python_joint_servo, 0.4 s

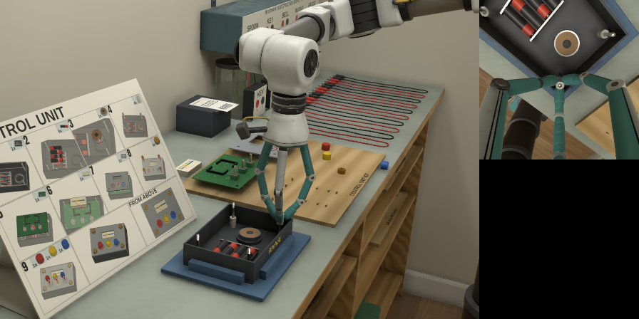R joints 75 7 -92 88 -106 86 -21, 409 136 66, 0 0 -100, 23 -97 0, 7, tips 0 -8 199, 8 6 199, -10 6 199. Torso joints 458. Base. Camera 45 1179 616, 37 -85 -37, -91 -41 5
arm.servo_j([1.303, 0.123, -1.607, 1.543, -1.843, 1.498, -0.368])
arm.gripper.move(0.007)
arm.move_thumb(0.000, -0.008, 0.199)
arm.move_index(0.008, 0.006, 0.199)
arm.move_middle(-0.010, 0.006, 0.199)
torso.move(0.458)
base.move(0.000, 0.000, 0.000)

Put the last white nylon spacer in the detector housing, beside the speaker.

arm.servo_j([1.301, 0.123, -1.609, 1.541, -1.846, 1.495, -0.369])
arm.gripper.move(0.000)
arm.move_thumb(0.000, -0.002, 0.197)
arm.move_index(-0.001, 0.002, 0.195)
arm.move_middle(0.002, 0.000, 0.194)
